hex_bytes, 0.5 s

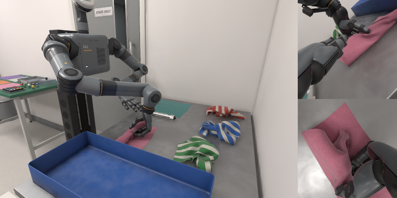R -74 430 748, -79 61 7, 60 80 -5, 17, tips 19 24 124, 24 57 126, 6 58 126, -13 52 120. L -124 410 923, 19 96 -19, -70 27 66, 28, tips 58 -103 74, 33 -143 96, 6 -153 101, -22 -144 97. Base. Camera 1260, 0 32 95, 100 0 0

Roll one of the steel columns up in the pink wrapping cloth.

80584C7F74A683082AFAF800800800800800800800800800800800800800800800800800800B47800800800800800800800800800800800800800800800
